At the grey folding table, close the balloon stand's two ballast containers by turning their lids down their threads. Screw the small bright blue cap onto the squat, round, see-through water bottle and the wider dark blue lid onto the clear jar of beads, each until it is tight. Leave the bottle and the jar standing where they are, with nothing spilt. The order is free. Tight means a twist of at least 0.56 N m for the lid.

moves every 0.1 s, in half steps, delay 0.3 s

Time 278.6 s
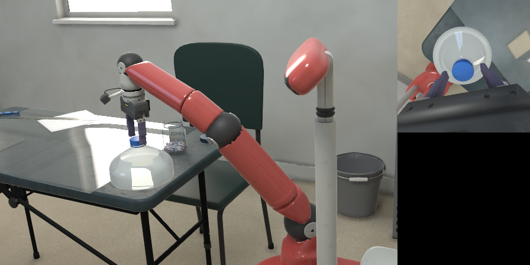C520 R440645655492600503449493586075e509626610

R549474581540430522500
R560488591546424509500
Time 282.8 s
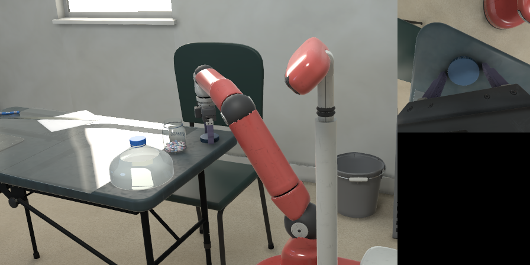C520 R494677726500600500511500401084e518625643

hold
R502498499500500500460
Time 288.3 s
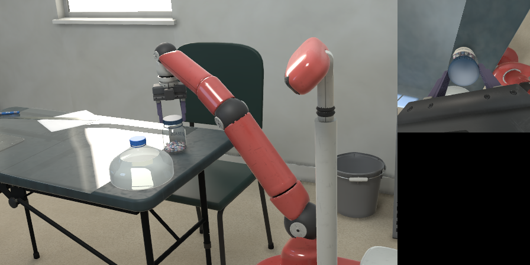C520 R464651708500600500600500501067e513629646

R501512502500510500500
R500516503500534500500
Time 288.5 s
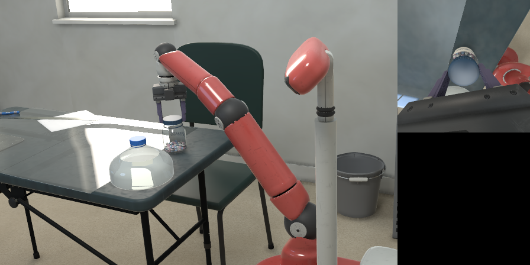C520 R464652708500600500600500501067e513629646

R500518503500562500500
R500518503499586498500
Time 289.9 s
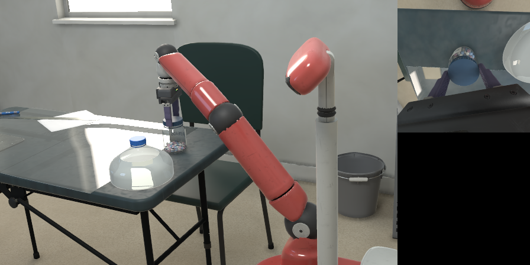C520 R464652708500600500455500411067e507632642

R500518503498608501500e481512489
R500518503498608501500e481510489
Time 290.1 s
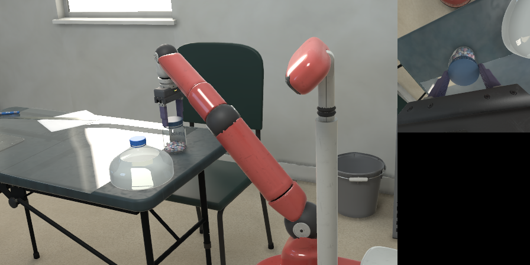C520 R464652708500600501424500435067e506633642

R498520501499608498500e487506490
R498520501499608498500e493502491
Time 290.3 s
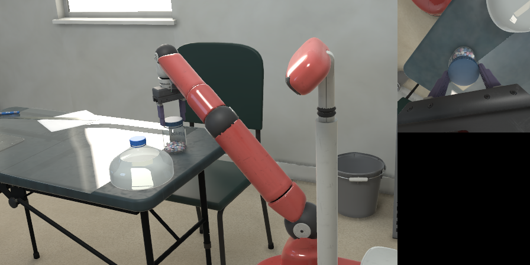C520 R464653708500600501405500468067e504634642

R500522503498606501500
R500522503498600501500e494502489
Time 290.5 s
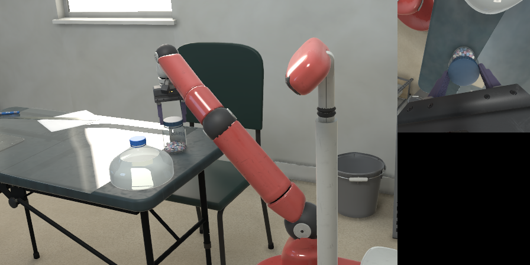C520 R464653708500600501400500507067e503634642

R497524502499590498500e493504491
R497524502499572498500e490504487
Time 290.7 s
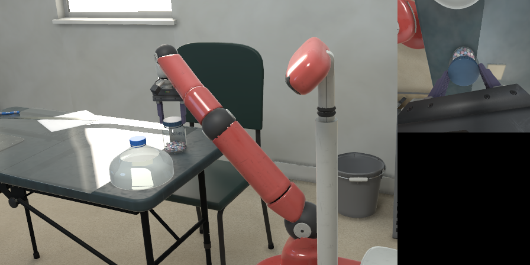C520 R464653708500600501410500544067e503635641

R498524504500554500500e493502488
R498524504500536500500e498498488
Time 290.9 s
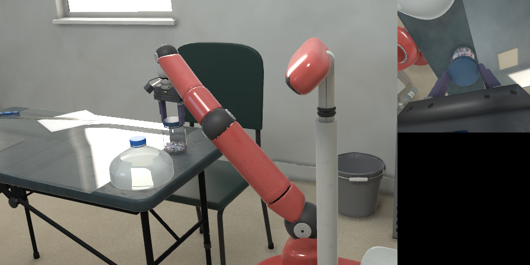C520 R464653708500600500431499572067e503635642

R498524504500522500500e500498490
R498524504500512500500e496498488
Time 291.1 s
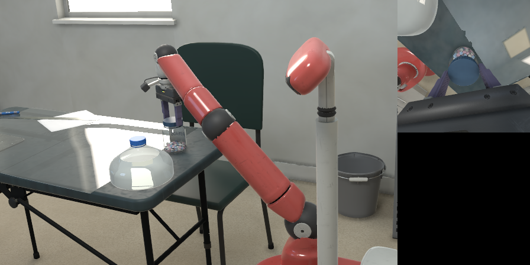C520 R464653708500600501450500587067e503635642

R497524502e493498485
hold
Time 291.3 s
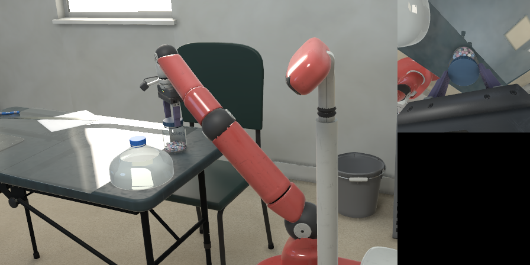C520 R464653708500600501459499591067e503634642

hold
R498512501
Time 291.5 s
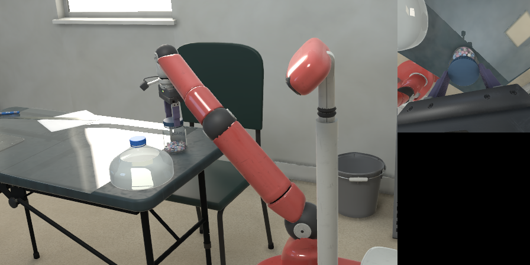C520 R464653708500600500462500593067e503634642

R498502501499500498523
R500500500
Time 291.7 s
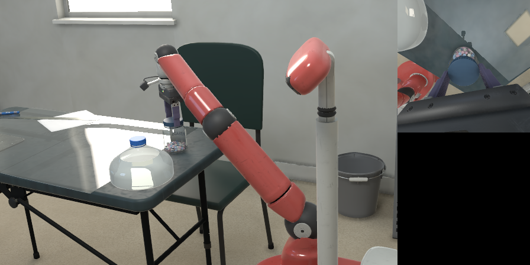C520 R464653708500600501462499593067e503634641

hold
hold
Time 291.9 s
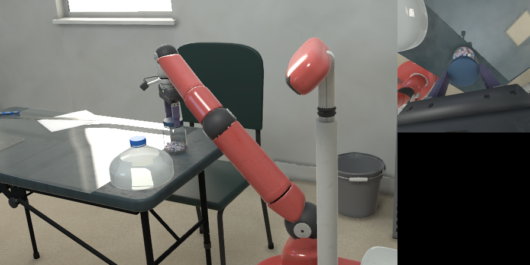C520 R464653708500600500463500593067e503635642

R503494500501498502500
R501484502502492503500
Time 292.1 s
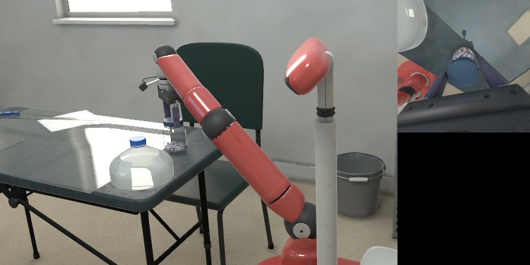C520 R464653708501600500462501593090e503635642

R501472502504484505500
R504472502504474505500
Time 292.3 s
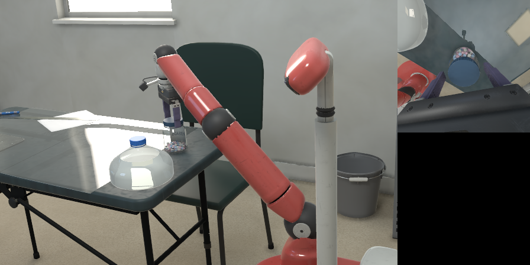C520 R464653708501600500462500593090e504634642

R501480502504466505460
R500490500504464502460
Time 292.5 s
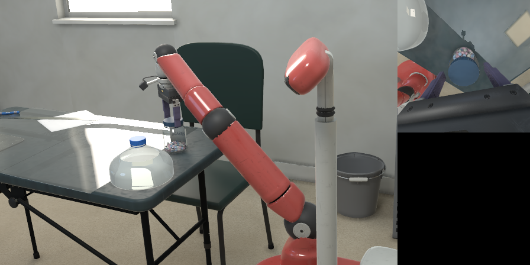C520 R464651708500600501459499591090e505634643

R503498500503466500460
R503502500500478500500
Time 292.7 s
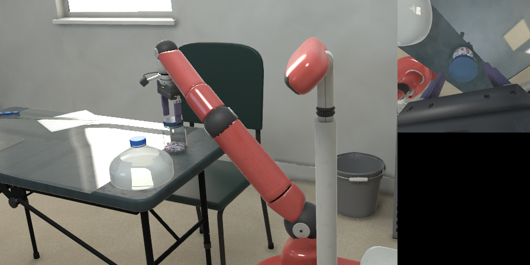C520 R464648708498600502449497586089e506633643

hold
hold
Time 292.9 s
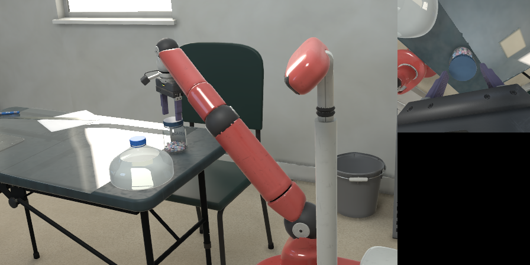C520 R464647708497600504438495578060e507632643

hold
R502506499498500497500
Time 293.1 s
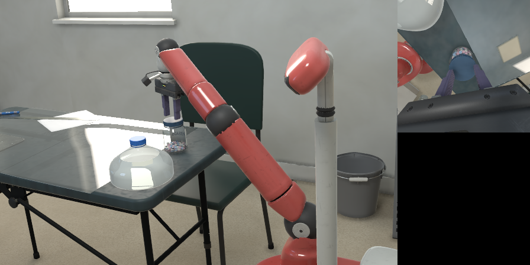C520 R464647708497600503433495574042e507632643

R503516498495500494500
R503522500495500494500
R501524502
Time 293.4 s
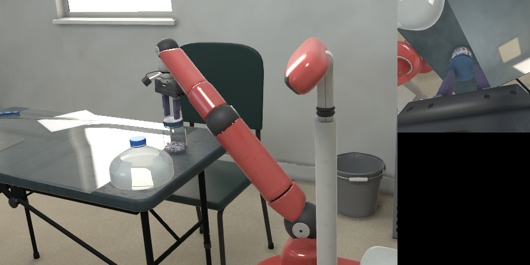C520 R464647708497600503433496574042e506633643

R500528503497504500500
R498534504496510498500
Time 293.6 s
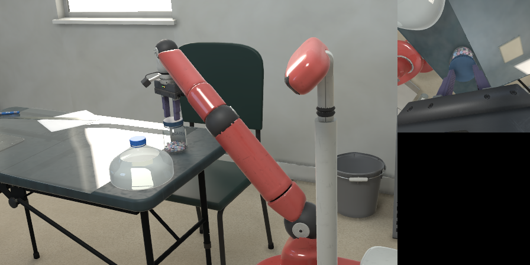C520 R464649708500600501433499574042e506633644

R497538505498524497500
R497542505498540497500
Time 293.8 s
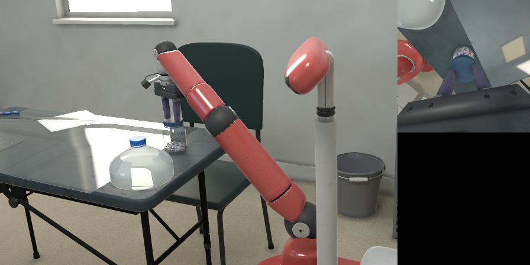C520 R464650708500600501433499574042e505633644

R493564508498568497500
R487588510495588497500e461520467
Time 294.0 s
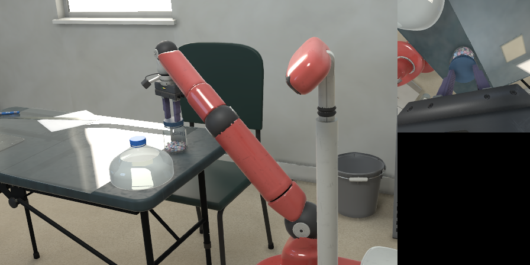C520 R464650708500600501436499577042e505634644

R497504505500494500500
R497504505500496500500
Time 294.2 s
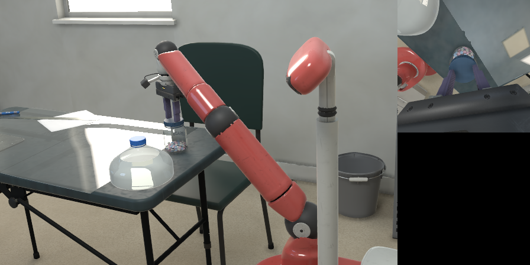C520 R465650708500600501450499587042e505634644

hold
hold
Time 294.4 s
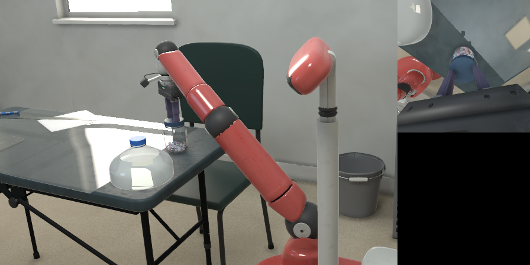C520 R465650708500600501456499590042e505634645

hold
R500516500498502501500
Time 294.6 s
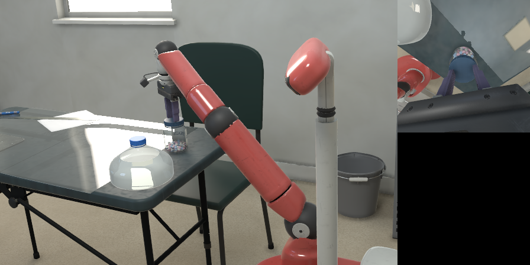C520 R465650709500600501454500589042e505634645

R498528501498504501500
R496536501497512500500
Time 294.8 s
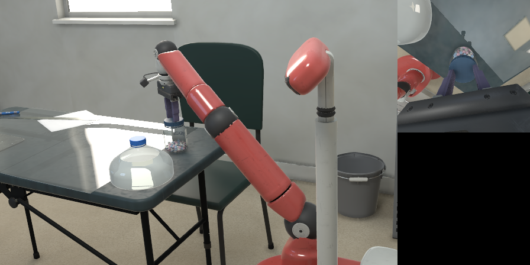C520 R465650709500600501454499589042e505634645

R494546505498524497500
R489564506496550498500
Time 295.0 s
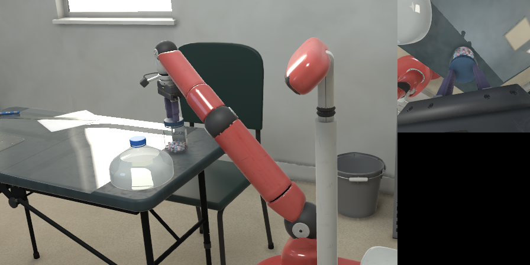C520 R465650709499600501455499589042e505634644

R486580508496570498500
R497504505499496498500
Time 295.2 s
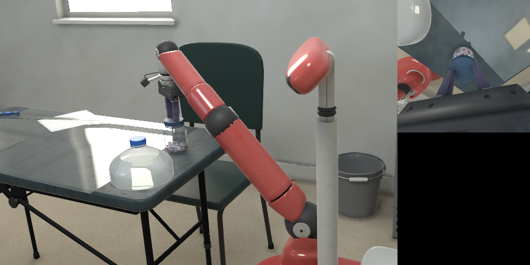C520 R465650709499600501460499591042e505634644

R492506506499478498500
hold
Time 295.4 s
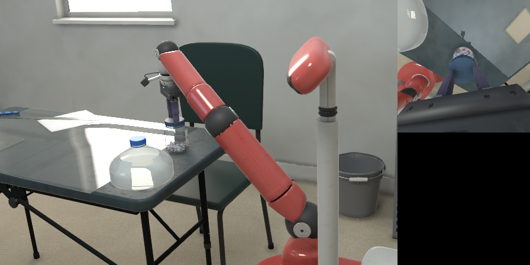C520 R466650708499600501478499598042e504634643

R500506497
hold
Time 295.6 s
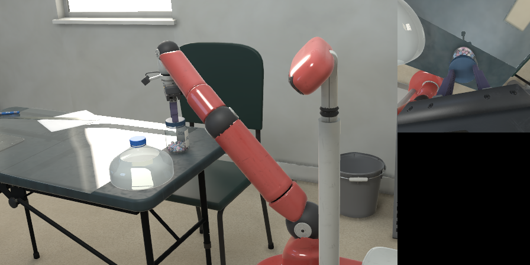C520 R465649709501600500472500596042e505635646

hold
R499500498504502505500
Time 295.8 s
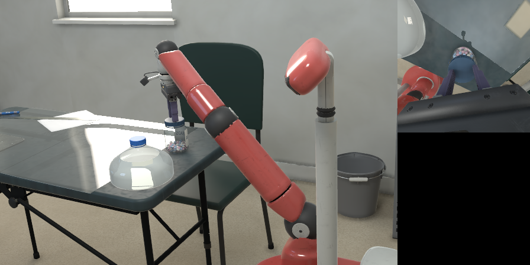C520 R465650709500600501475499597042e505634645

R499490498509502511509
R502470499517500518500
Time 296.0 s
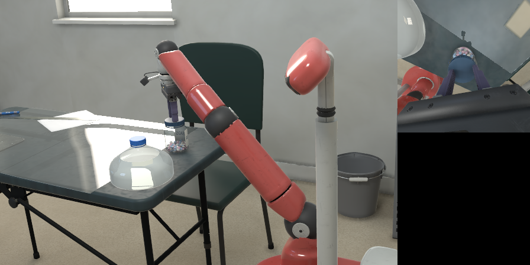C520 R465650709500600501475499597042e505634645

R506446498523500525529
R511432491528500529500e542452428
